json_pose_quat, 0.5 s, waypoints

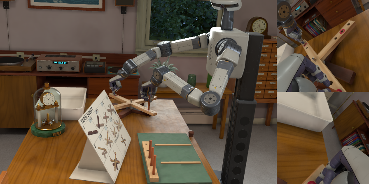R 715 -83 73, 0 0 -100, 90 -44 0, 0, tips 21 44 81, 18 44 123, 7 44 75, -10 40 66, -23 38 60. L 480 161 125, 6 -4 -100, -50 86 -6, 2, tips 15 -38 125, 21 -54 126, 4 -55 125, -12 -49 122, -28 -51 109. Base. Camera 509 1983 747, 2 -95 -30, -100 -4 5
{"right": {"position": [0.715, -0.083, 0.073], "rotation": [0.001, -0.847, -0.531, 0.000], "gripper": 0.000, "thumb": [0.021, 0.044, 0.081], "index": [0.018, 0.044, 0.123], "middle": [0.007, 0.044, 0.075], "ring": [-0.010, 0.040, 0.066], "little": [-0.023, 0.038, 0.060]}, "left": {"position": [0.480, 0.161, 0.125], "rotation": [0.024, -0.260, 0.965, -0.025], "gripper": 0.002, "thumb": [0.015, -0.038, 0.125], "index": [0.021, -0.054, 0.126], "middle": [0.004, -0.055, 0.125], "ring": [-0.012, -0.049, 0.122], "little": [-0.028, -0.051, 0.109]}, "base": [0.000, 0.000, 0.000]}

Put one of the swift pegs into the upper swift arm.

{"right": {"position": [0.715, -0.082, 0.074], "rotation": [0.002, -0.847, -0.532, 0.000], "thumb": [0.021, 0.044, 0.080], "index": [0.018, 0.046, 0.124], "middle": [0.007, 0.044, 0.074], "little": [-0.022, 0.038, 0.060]}, "left": {"position": [0.481, 0.161, 0.126], "gripper": 0.019, "thumb": [0.015, -0.029, 0.125], "index": [0.021, -0.065, 0.126], "middle": [0.004, -0.064, 0.125], "ring": [-0.012, -0.061, 0.122], "little": [-0.028, -0.063, 0.109]}}
